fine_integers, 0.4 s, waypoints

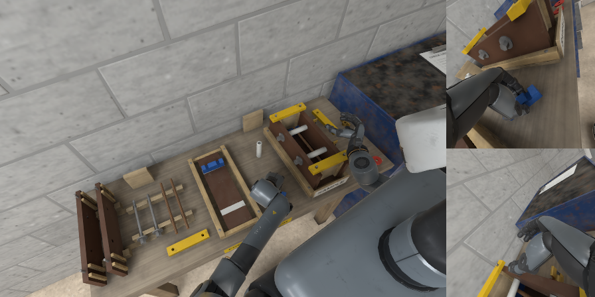R 423 -435 193, 98 3 -21, 3 -100 -1, 61, tips 17 8 124, 27 85 125, 6 86 124, -13 40 66. L 389 -135 11, 0 0 -100, -53 85 0, 18, tips 17 -27 124, 25 -61 125, 6 -61 124, -14 -58 122. Base. Camera 99 185 931, 52 -23 -82, -53 -84 -10
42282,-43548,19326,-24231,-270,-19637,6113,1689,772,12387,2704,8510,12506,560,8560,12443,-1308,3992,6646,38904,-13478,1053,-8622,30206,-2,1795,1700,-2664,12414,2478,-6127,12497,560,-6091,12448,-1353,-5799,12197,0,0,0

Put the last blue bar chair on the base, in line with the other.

42280,-43546,19329,-24231,-271,-19638,6115,1699,727,12384,2663,8528,12505,560,8563,12439,-1312,3992,6656,38868,-13475,1918,-8778,30254,-11,155,1900,-5164,11614,2378,-4727,12097,560,-5601,12238,-1353,-5299,11997,-2,-1,4
